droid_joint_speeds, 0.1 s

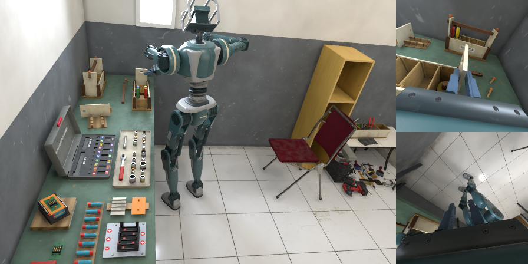R joints 87 79 -86 117 -75 94 94, 337 -326 274, -19 18 -96, -82 -57 6, 31. L joints 81 -10 -126 63 53 -112 143, 526 101 173, 43 84 -34, 89 -46 1, 15. Torso joints 495. Base. Camera -1430 1192 1143, 62 -55 -56, -60 -79 11

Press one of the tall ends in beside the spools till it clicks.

[0.00, 0.00, 0.00, 0.00, 0.00, 0.00, 0.00, 0.71, 0.39, 0.15, 0.16, 0.39, 0.15, -0.18, -0.07, 0.86, -0.001, 0.000, 0.000, 0.00]
